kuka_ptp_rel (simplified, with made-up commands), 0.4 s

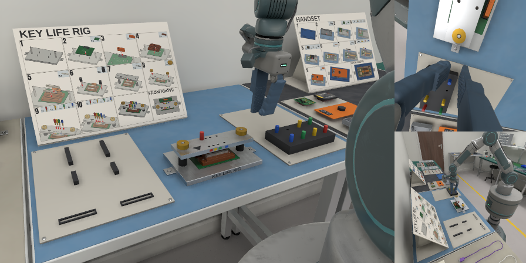R joints 5 36 101 2 42 62, 587 -44 100, 1 2 -100, 93 36 2, 20. Torso joints 172. Base. Camera -105 198 396, 88 -11 -45, -12 -99 2

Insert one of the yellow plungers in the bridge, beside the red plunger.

PTP_REL {A1 7.57, A2 5.86, A3 -9.76, A4 -1.27, A5 4.22, A6 -6.23}
